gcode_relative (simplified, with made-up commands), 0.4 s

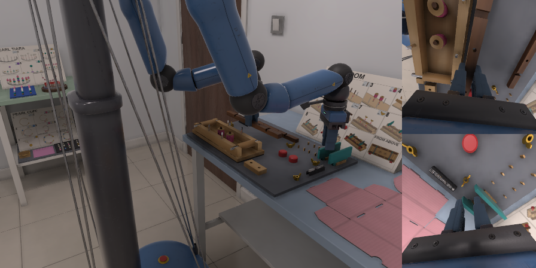R 537 -254 88, 0 0 -100, 57 82 0, 22. L 429 7 107, 1 0 -100, 100 0 1, 17. Base. Camera -270 -829 515, 46 80 -39, 86 -51 -2

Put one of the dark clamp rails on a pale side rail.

T2 G91 G1 X-79.8 Y43.8 Z6.5 A0.0 B0.0 C0.0 S0.3
